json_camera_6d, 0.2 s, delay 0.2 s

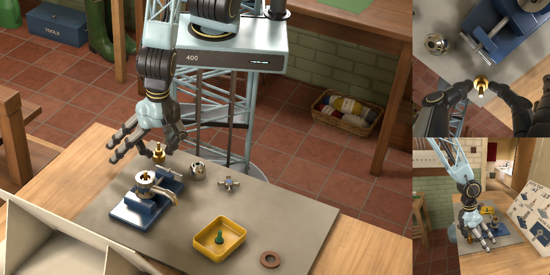R -128 33 1702, -3 78 62, -97 13 -22, 30, tips 0 -29 175, 30 124 157, 0 25 178, -30 125 157. Base. Camera 1144, 4 -78 -63
{"arm": {"position": [-0.128, 0.033, 1.702], "rotation": [0.250, 0.612, -0.750, -0.968, 0.130, -0.217], "gripper": 0.030, "thumb": [0.000, -0.029, 0.175], "index": [0.030, 0.124, 0.157], "middle": [0.000, 0.025, 0.178], "ring": [-0.030, 0.125, 0.157]}, "base": [0.000, 0.000, 0.000]}

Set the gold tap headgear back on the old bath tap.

{"arm": {"position": [-0.129, 0.039, 1.708], "rotation": [0.250, 0.610, -0.752, -0.968, 0.128, -0.217], "gripper": 0.013, "thumb": [0.000, -0.014, 0.171], "index": [0.030, 0.116, 0.164], "middle": [0.000, 0.003, 0.170], "ring": [-0.030, 0.115, 0.165]}, "base": [0.000, 0.000, 0.000]}
